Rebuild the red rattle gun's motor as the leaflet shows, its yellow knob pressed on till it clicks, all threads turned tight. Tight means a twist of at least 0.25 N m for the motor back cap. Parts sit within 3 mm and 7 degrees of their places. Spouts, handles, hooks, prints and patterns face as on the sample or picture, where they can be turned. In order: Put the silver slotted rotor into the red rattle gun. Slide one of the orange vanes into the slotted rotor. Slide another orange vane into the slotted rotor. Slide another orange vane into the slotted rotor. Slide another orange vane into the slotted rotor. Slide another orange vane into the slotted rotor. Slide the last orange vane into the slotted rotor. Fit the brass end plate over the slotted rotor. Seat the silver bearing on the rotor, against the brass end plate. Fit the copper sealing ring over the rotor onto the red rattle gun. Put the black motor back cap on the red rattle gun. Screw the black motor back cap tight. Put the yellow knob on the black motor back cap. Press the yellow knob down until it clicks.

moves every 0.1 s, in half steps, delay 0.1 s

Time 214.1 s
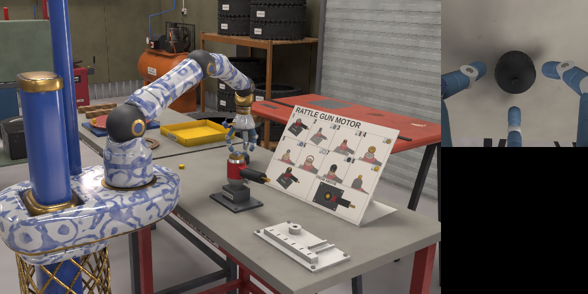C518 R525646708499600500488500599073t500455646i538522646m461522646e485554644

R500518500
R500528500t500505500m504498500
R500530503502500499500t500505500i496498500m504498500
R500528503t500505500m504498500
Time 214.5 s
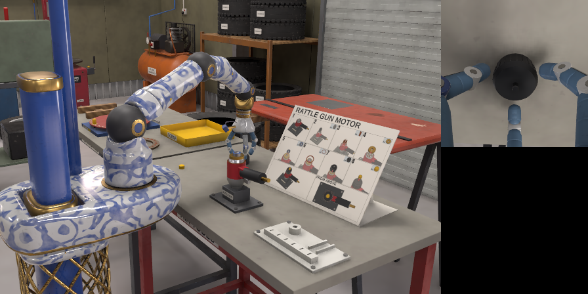C518 R525650709500600500488500599065t500460646i535520646m465520646e486556645

R500526500t500505500i497498500m504498500
R502518499t500505500i497498500m504498500
Rt500505500i497498500m504498500
Rt500499500i501500500m504498500
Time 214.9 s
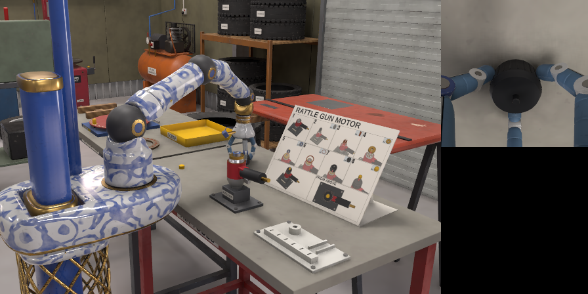C518 R525655709500600500488500599056t500466647i532519646m469518646e486559645

Rt500504499i495497499m505497499
Rt500509497i488493497m511493496
Rt500514495i482490494m516490494
hold
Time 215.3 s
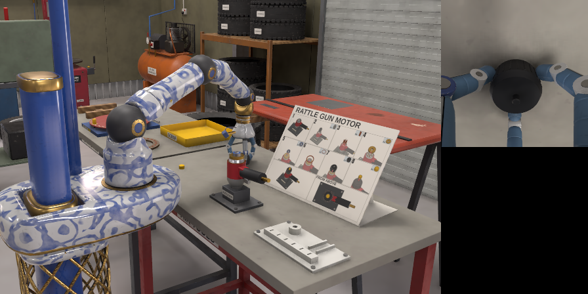C518 R525655709500600501488500599053t500467646i531518646m470517646e486559645

R499488498500498500500t500513496
R498466497502496499500i484491495
R498446484508488494500
R495434461516480485500
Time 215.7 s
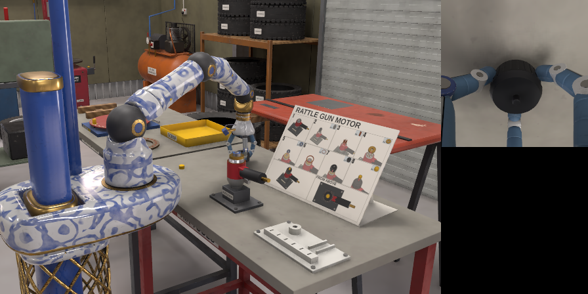C518 R525651708501600502486498599052t500467646i531518646m470517646e486556645

R492434443523474477500
R490440434527470472500
R489446426523468470500
R488448418515466473500
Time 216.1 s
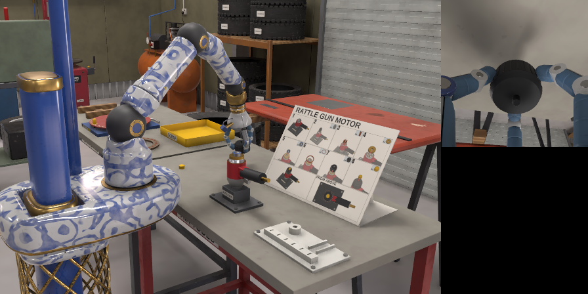C518 R524638697516597520465486593052t500467646i531518646m470517646e481533630

R488446411505462476500
R490448407491460482500
R489450406483458485500
R489450403482456489500
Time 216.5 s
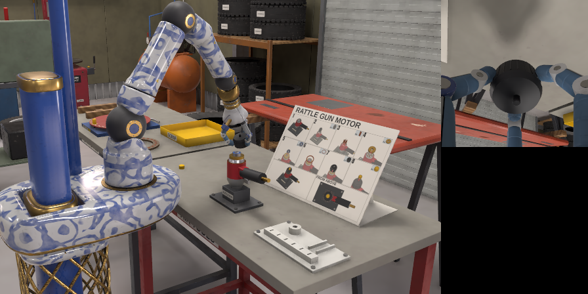C518 R522626679525593527439493579052t500467646i531518646m470517646e472517612

R489452400482456489500
R491456402479458489500
R489458400479456489500
R489460400480456490500
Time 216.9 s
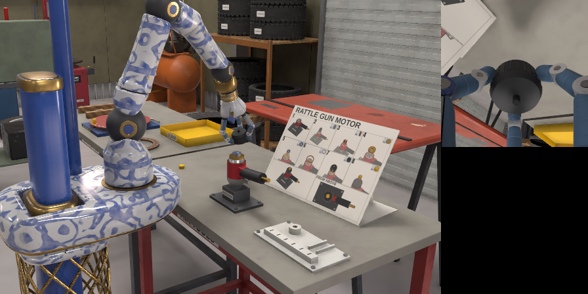C518 R520616658526594523418509556052t500467646i531518646m470517646e462509597

R490462397478458494500
R491466399476460501500t500512497i484490495m516492495
R491470406473462511500
R494476409471464522500
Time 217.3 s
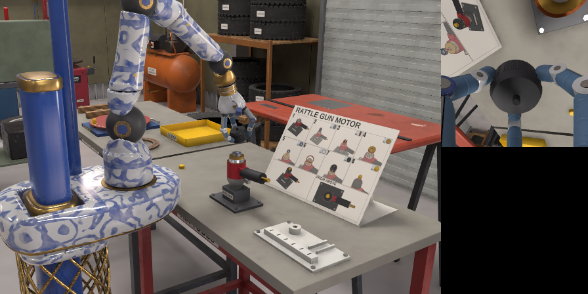C518 R518609637524596516406519527052t500467646i531518646m470517646e447505590

R495484414472466529500
R496496415477470530500
R495512428485474524500
R496528455491482514500
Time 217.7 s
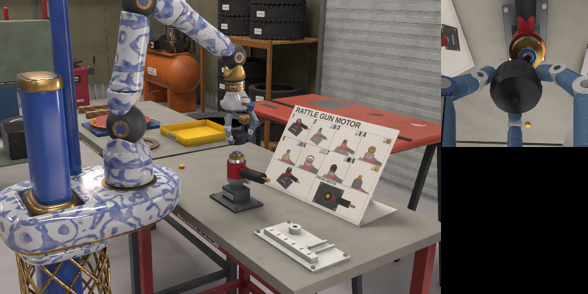C518 R516607618505600502400504502052t500467646i531518646m471518646e448505588

R498530481495490506500
hold
hold
hold
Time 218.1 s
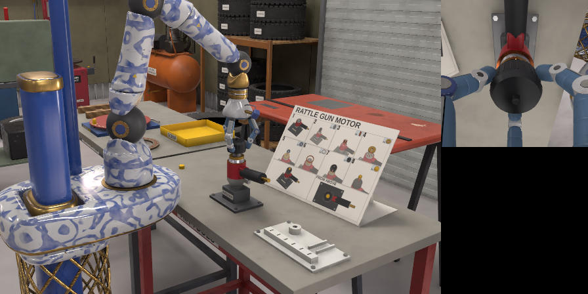C518 R516612614500600500400500495052t500467646i531518646m471518646e452505587

R500500500
hold
R500504500
R502508499
R502512499497500500500
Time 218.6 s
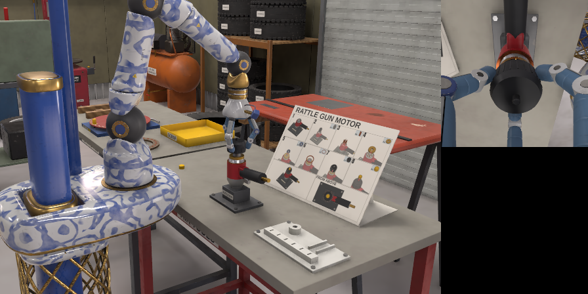C518 R515612614500600499400500495052t500467646i531518646m471518646e453505587

R500512500
R498510501
R500510500
R502512499
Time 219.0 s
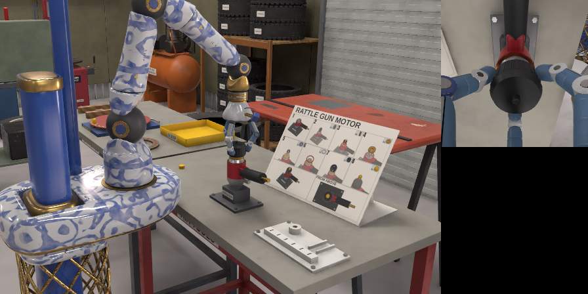C518 R516614614500600498400500495052t500467646i531518646m471518646e455506587

R502512499
R500510500t500512496i483491494m515491494
R498510501
R500510500
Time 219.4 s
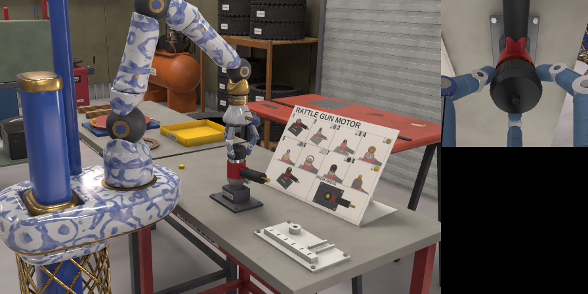C518 R516617614500600498400500495052t500467646i531518646m471517646e456506587

R500508500
R500504500
hold
hold
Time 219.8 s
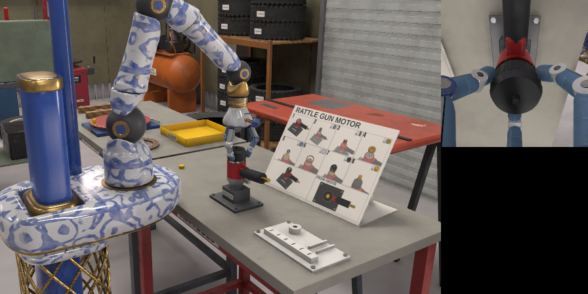C518 R516619614500600498400500495052t500468646i531518646m471517646e457507587

R500502500500512500500
R500502500500534500500
R499500498500560500500
R499502498499586498500
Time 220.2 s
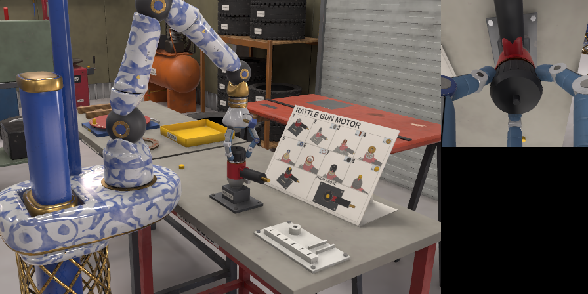C518 R516619614500600498401500511052t500468646i531518646m471517646e457507587

R499502498500604497500
R499502498500608497500
R499502498500610500500
R499500498500608500500
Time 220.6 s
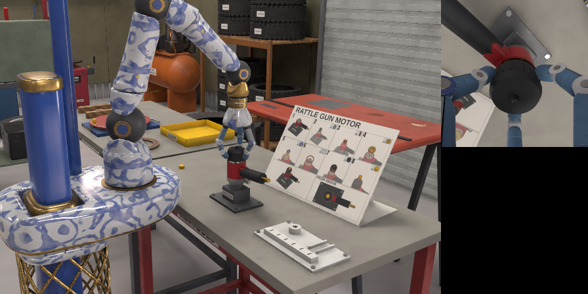C518 R516619614501600498433502574052t500467646i531517646m471517646e457506588

R497502500499610498500
R497502500500608497500
R497502500500608497500
R497502500500608500500
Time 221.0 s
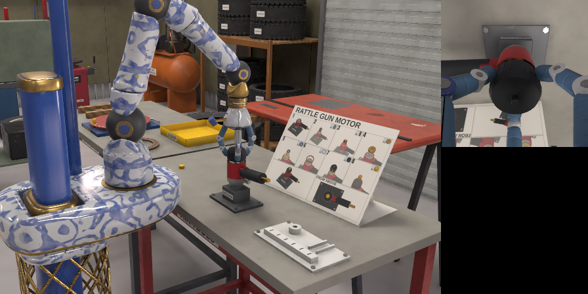C518 R515619614501600499506501600052t500467646i530517646m470517646e456506589

R498502501500608500500
R498502501499608498500
R498502501500608497500
R497502502500608497500
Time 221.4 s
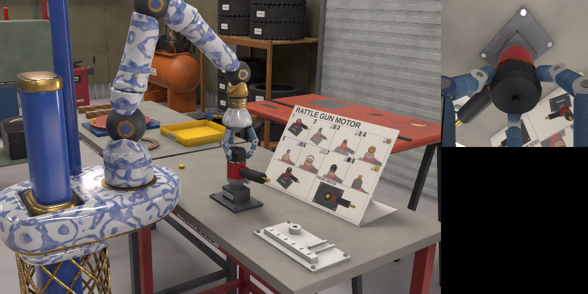C518 R515619614500600499574501567052t500467646i530517645m470517646e456506590

R498502501499608498500
R500504503499608498500
R500502503500608497500
R500502503500608497500
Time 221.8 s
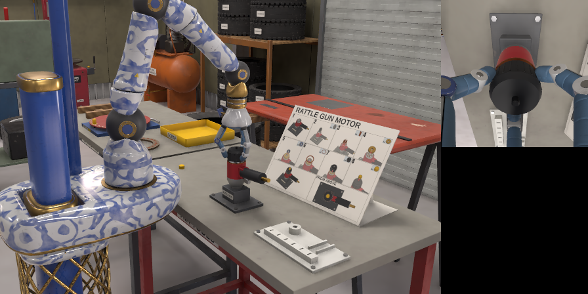C518 R515619614501600499600499494052t500467646i530518645m470517646e455506591

R500502503500608500500
R501502502500606500500
R501502502499608498500
R501504502499608498500
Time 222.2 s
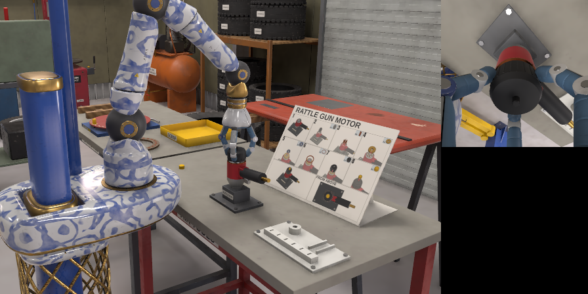C518 R515619614500600499567499426052t500468646i530518645m470517646e455506591

R501504502499610498500m517492495
R501502502499608498500
R501502502499608498500
R503502500500606497500
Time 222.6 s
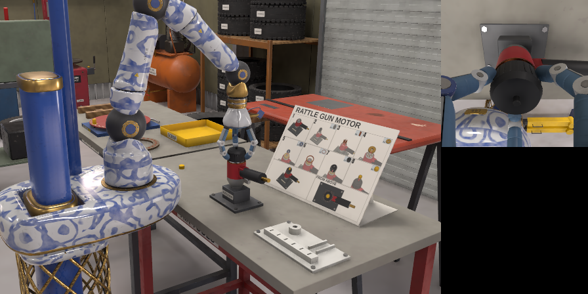C518 R515619614500600498495498400052t500468646i531518646m470518646e455506593

R502502499500608497500
R502502499499608498500
R502502499500586500500
R500502500500544500500
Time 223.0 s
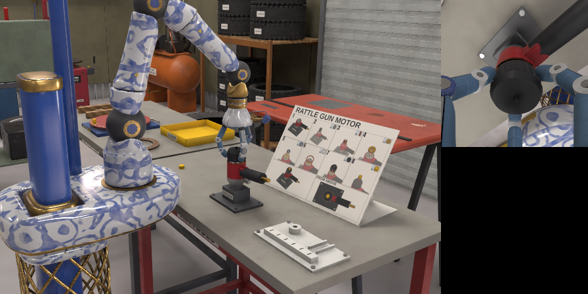C518 R516619614500600498427499432052t500468646i531518646m471518646e455506593

hold
hold
R500502500500496500500t500509498i487494497m512493497
R500502500500494500500t500503499i495498499m504498499
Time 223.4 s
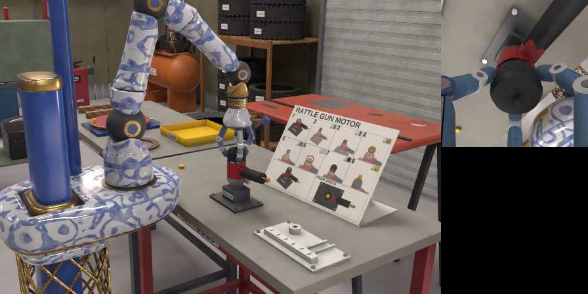C518 R516619614500600499420499440052t500468646i531518646m471518646e455506594

R500502500500488500500t500499500i501500500m500501500
R500502500498480501500t500499500i501500500m499501500
R500502500498464501500t500498500i502500500m499501500
R500502500500444500500t500498500i502501500m498501500
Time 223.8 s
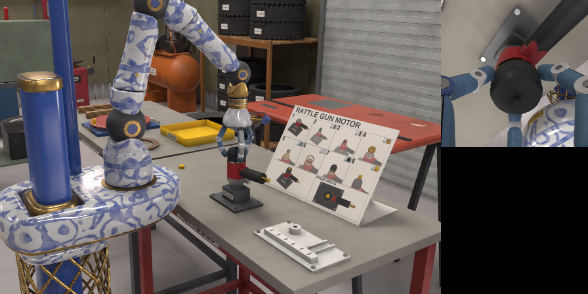C518 R516619614500600498427499432056t500466646i533519646m469519646e455506594

R500500500500418500500t500496500i503502500m497502500
R498498501501398502500i502501500
R498500501501390502500t500496500
R499500498501386502500
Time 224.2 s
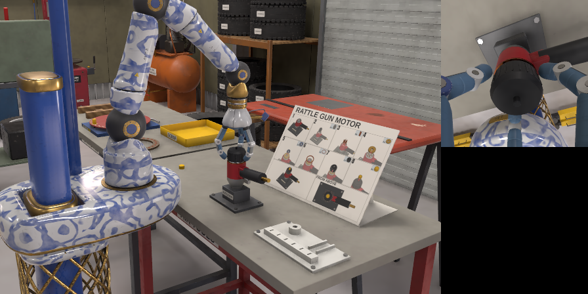C518 R515619614501600498481499402063t500462646i535520646m466520646e455506593

R499500498500388500500m499500500
R499500498501386502500
R499500498500386503500t500499500
R500500500500388503500
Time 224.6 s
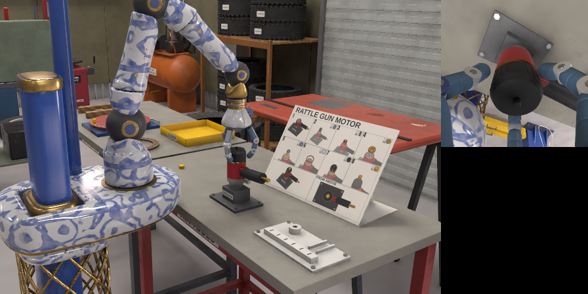C518 R515619614501600499559499419065t500460646i535520646m465520646e455506592

R500500500500388500500
R499498498500388500500i500501501
R499498498501388502500
R500500497500388503500
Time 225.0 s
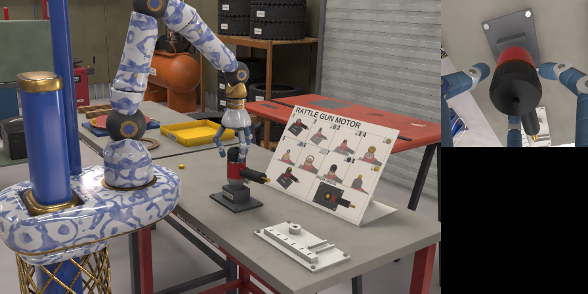C518 R515619614501600499599499487065t500459646i535520646m465520646e455506591

R502500499500386503500
R502500499500386503500
R500500500501388502500
R500500500501386502500
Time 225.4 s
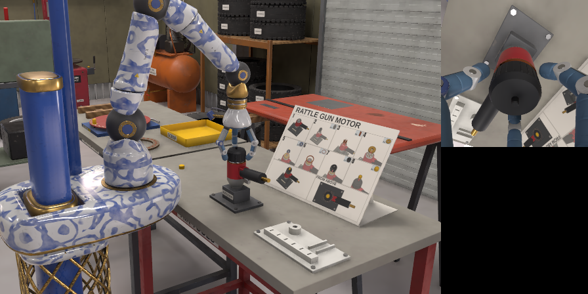C518 R515619614500600499583501555066t500459646i535521647m465520646e456506591

R502500499500388500500
R502500499500388500500
R502500499500386500500
R500500500500386503500
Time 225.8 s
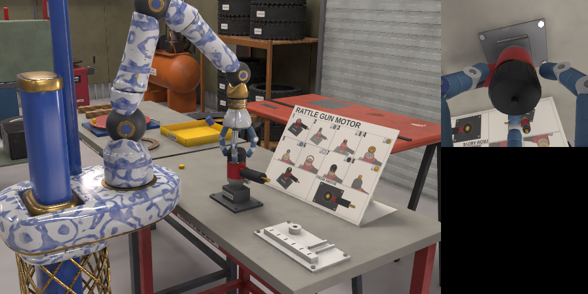C518 R515619614500600499506501600066t500459646i535521647m465520646e456506590

R501500502500388503500
R503500500500388500500
R501498502500386500500
R500498500500394500500
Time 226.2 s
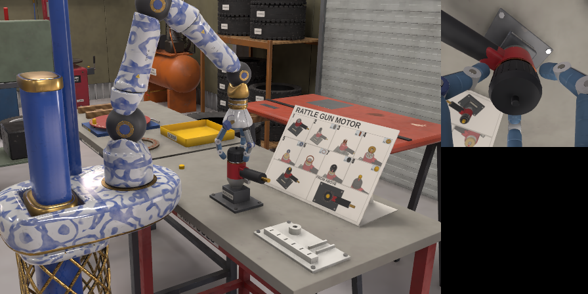C518 R516619614500600499432501573066t500459646i535521647m465520646e457507589

R500500500501432502500
R500500500500474500500
R500500500500496500500
hold
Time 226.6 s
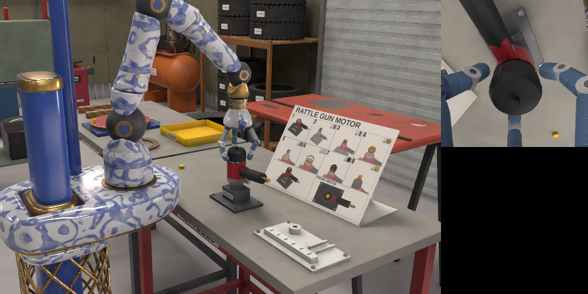C518 R516619614500600499408501540066t500459646i535521647m465520646e457507589

hold
R500498500500504500500t500502501i497498500m502499501
R500498500500508500500t500504501i495497500m504498501
R500500500500516500500t500505500
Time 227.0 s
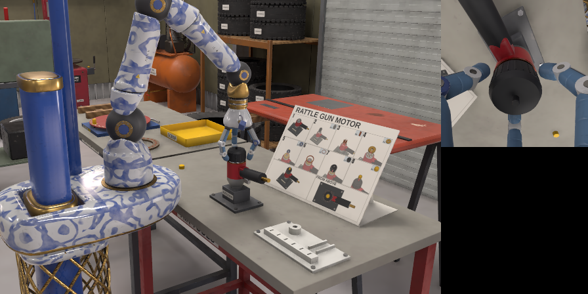C518 R516619614500600499409500541063t500460647i534520647m466520647e457507589

R500500500500526500500t500506500i495497500m505497500
R500500500500544500500t500506500i499499500m505497500
R500500500499562498500t500505500m501499500
R499500498499584498500t500503499i493497498m505497498
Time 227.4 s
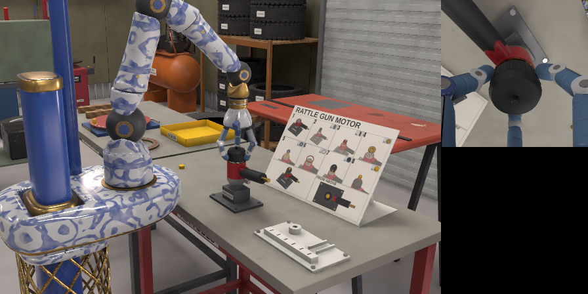C518 R516619614500600499422501562055t500466647i532518647m470518647e457507589

R499500498500600500500t500508497i486493496m511492496
R499500498500610500500t500513495i480490493m518489493
R497500500499612498500t500513495
R497500500499612498500t500513496
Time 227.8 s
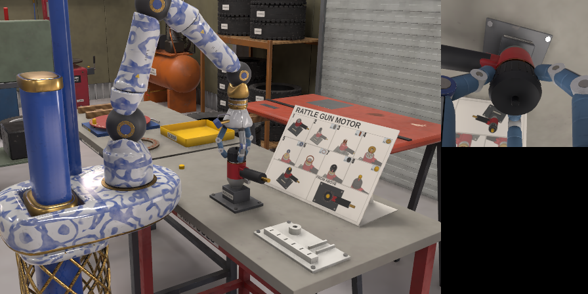C518 R515619614500600499483501599053t500467646i530517647m470518647e457507590

R498500501500610497500m518490493
R498498501500610497500
R498498501500612500500
R498500501500612500500
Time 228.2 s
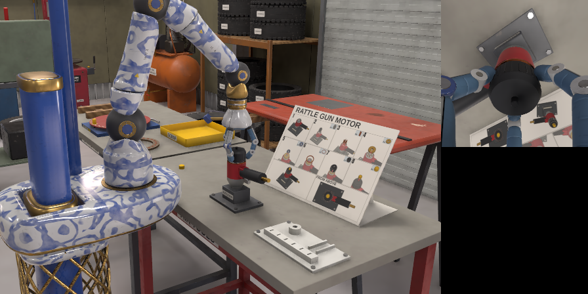C518 R515620614500600499559500581052t500467646i530517646m470517647e456506591

R498500501499612498500
R498498501499612498500
R498500501500614497500
R498500501500612497500
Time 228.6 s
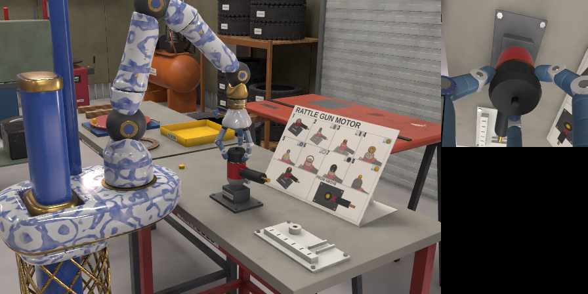C518 R515620614500600499599500513052t500467646i530517646m470517647e455506591

R500498503499610498500
R500500503500610500500
R500500503499612498500
R500498503499612498500
